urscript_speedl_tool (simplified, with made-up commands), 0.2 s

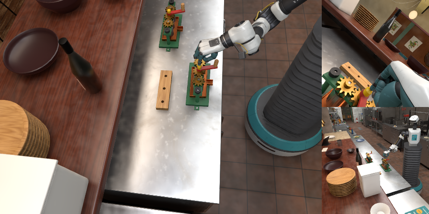R 79 902 659, -37 93 -4, -92 -37 -11, 0, tips 21 44 80, 17 48 125, 6 43 75, -10 40 66, -22 39 60. Base. Camera 1078, -10 89 44, 99 11 0

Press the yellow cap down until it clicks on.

speedl(in_tool([0.003, -0.017, 0.029, 0.00, 0.00, 0.00]), a=5)
rq_move(255)
set_thumb([0.000, 0.000, 0.000])
set_index([0.000, 0.000, 0.000])
set_middle([0.000, 0.000, 0.000])
set_ring([0.000, 0.000, 0.000])
set_little([0.000, 0.000, 0.000])
set_base([0.000, 0.000, 0.00])
